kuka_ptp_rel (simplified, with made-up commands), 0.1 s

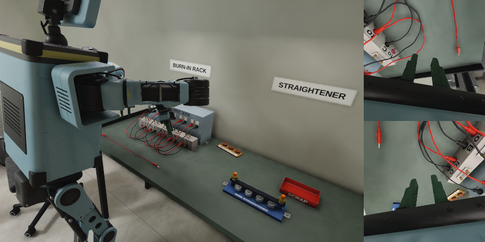R joints 101 42 -109 116 -111 83 -45, 424 -220 163, 21 -22 -95, 83 56 5, 28. L joints 107 21 -115 114 -103 82 -30, 390 117 163, 19 25 -95, -82 57 -1, 28. Torso joints 510. Base. Camera -308 -830 641, 74 54 -40, 61 -79 7

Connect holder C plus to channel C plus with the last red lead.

R: PTP_REL {A1 -1.27, A2 -0.66, A3 -0.18, A4 1.53, A5 0.38, A6 1.48, A7 5.88}
L: PTP_REL {A1 -0.09, A2 1.86, A3 -1.72, A4 2.38, A5 -0.52, A6 -0.53, A7 4.47}
